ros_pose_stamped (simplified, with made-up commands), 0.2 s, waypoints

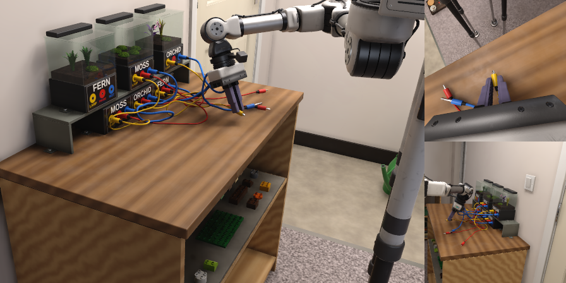R 580 -101 47, -43 10 -90, 26 97 -1, 11. Camera 165 1032 525, 35 -83 -44, -91 -42 5
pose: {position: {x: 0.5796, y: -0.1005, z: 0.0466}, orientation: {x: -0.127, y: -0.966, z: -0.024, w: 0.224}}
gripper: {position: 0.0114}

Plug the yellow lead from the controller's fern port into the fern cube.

pose: {position: {x: 0.5954, y: -0.0674, z: 0.0725}, orientation: {x: -0.219, y: -0.948, z: -0.048, w: 0.226}}
gripper: {position: 0.0000}
